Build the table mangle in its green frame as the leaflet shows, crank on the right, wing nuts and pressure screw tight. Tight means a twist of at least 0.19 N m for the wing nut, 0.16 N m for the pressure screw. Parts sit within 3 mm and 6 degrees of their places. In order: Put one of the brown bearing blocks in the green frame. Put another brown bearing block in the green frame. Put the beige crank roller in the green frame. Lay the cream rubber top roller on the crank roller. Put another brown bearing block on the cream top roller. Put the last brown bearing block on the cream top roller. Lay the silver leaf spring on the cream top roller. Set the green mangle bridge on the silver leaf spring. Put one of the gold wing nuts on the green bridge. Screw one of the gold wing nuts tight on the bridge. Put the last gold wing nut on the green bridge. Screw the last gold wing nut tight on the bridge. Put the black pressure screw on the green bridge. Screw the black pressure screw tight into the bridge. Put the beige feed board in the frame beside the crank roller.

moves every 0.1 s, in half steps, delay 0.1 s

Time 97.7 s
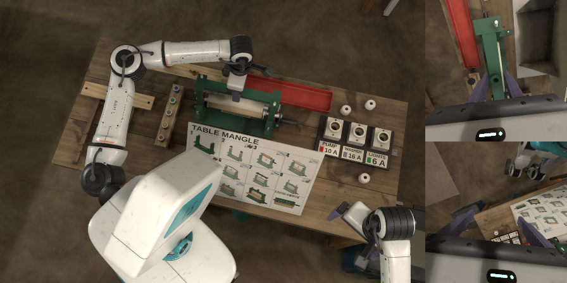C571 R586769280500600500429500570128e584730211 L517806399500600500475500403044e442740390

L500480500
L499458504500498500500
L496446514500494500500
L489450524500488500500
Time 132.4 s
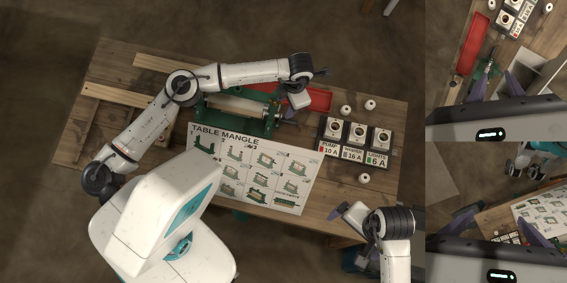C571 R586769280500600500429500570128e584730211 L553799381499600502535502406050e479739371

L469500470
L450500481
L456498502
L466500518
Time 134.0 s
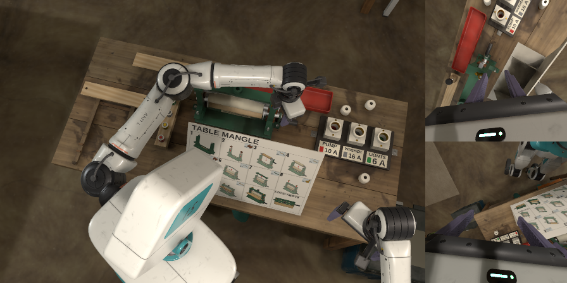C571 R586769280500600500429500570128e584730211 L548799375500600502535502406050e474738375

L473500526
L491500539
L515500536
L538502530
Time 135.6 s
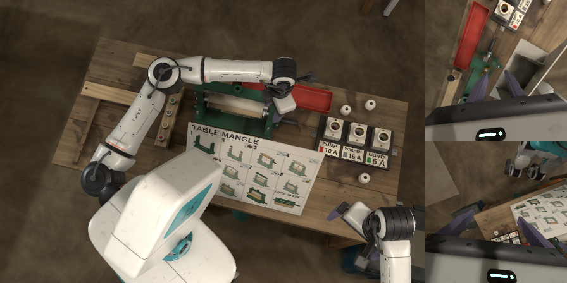C571 R586769280500600500429500570128e584730211 L543799380500600501535501406049e468738379

L522502524
L510502514
L498500513
L492500519
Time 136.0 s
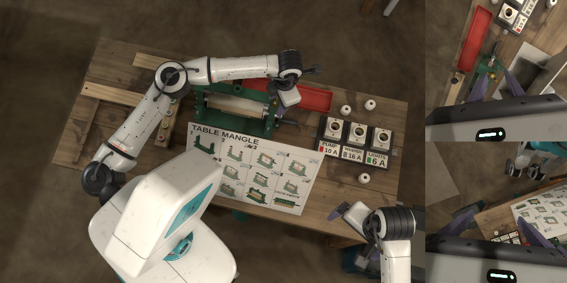C571 R586769280500600500429500570128e584730211 L547799384500600501535501406050e472739377

L493500514
hold
L500500500
hold
hold
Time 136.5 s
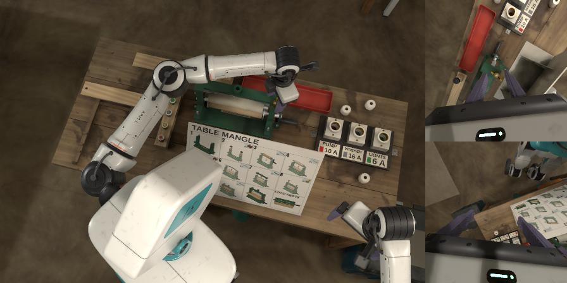C571 R586769280500600500429500570128e584730211 L546799387500600502535502406050e471739377

L500500500500466500500
L500500500500438500494e503488495
L501504498500456500500
L501508498
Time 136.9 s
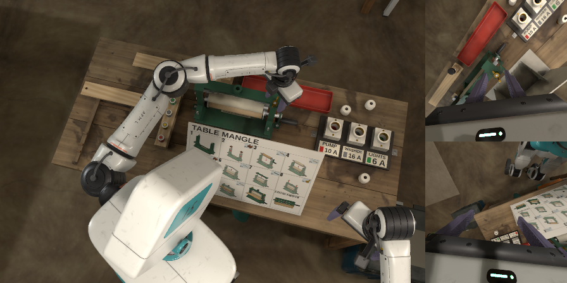C571 R586769280500600500429500570128e584730211 L546799387499600502559502420050e472738377

L500508500500498500500
hold
hold
hold
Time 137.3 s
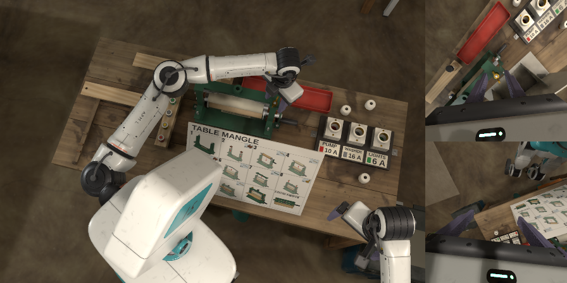C571 R586769280500600500429500570128e584730211 L546801387499600502562502421044e472738377

L500500500500500500477
hold
hold
L500500500500508500500
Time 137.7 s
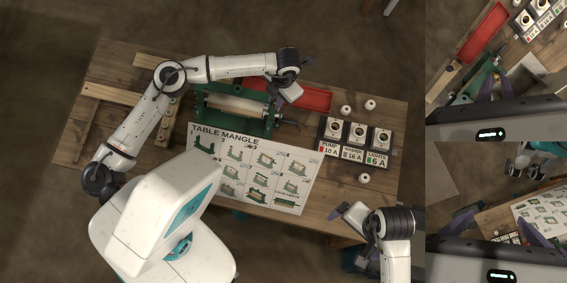C571 R586769280500600500429500570128e584730211 L546801387499600502562502421021e472738377

L500500500500546500500
L500500500500584500500
L500500500499602502500
L500500500499602502497
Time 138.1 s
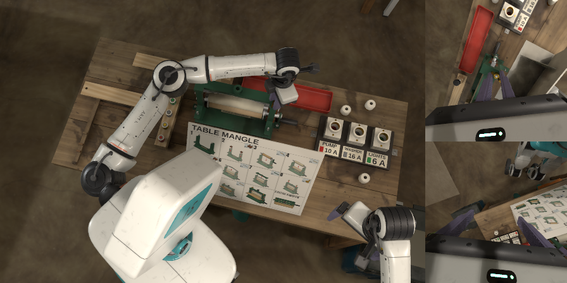C571 R586769280500600500429500570128e584730211 L546801387500600502522502403021e471738377

L500500500499582502500
L500500500500560500509
L499500502502552501500
L499500502502548501500
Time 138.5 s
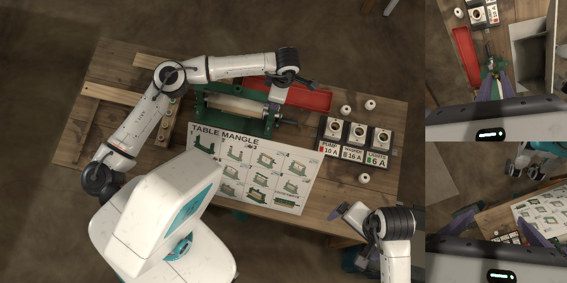C571 R586769280500600500429500570128e584730211 L546801387500600501466501406023e471740378

L497500501499532502500
hold
L497500501502504501500
hold
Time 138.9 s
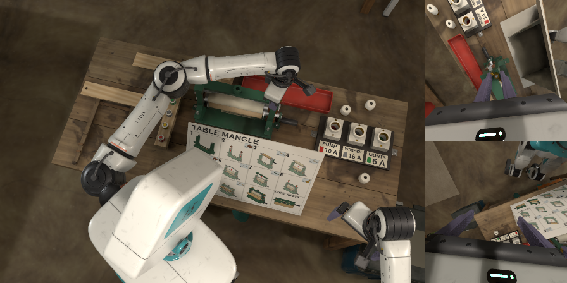C571 R586769280500600500429500570128e584730211 L546800386500600501450501413024e471740378

hold
L499500502500502500526
hold
hold
hold
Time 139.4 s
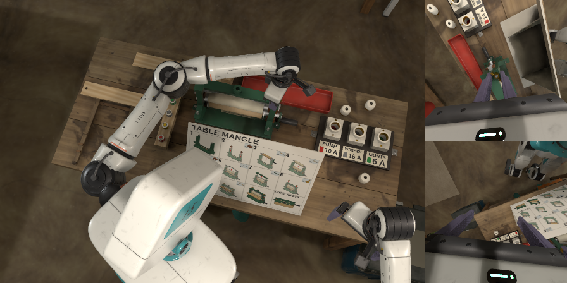C571 R586769280500600500429500570128e584730211 L546801387500600501450501413034e471740378

hold
hold
hold
L500478500
L497454501
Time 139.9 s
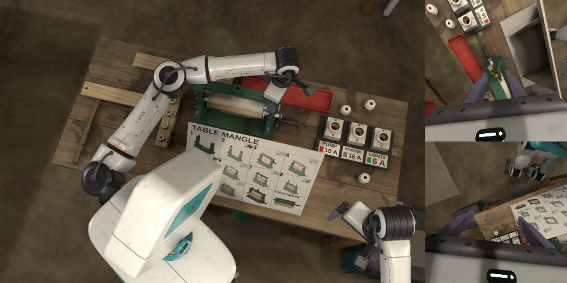C571 R586769280500600500429500570128e584730211 L546801387500600501449501414050e471740378

L488442514500492500500
L476446532500484500500
L464468551500474500500
L456490560500468500500
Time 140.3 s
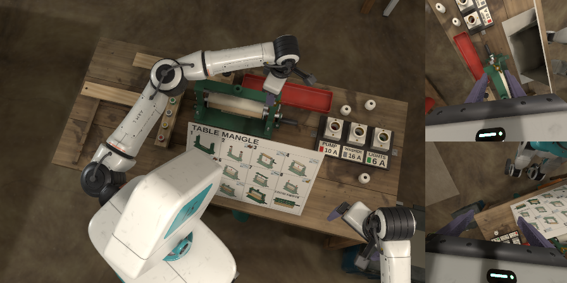C571 R586769280500600500429500570128e584730211 L543789390500600501455501411050e470735377

L454508563500466500500
L454518563500464500500
L455526561500464500500
L456532560500464500500
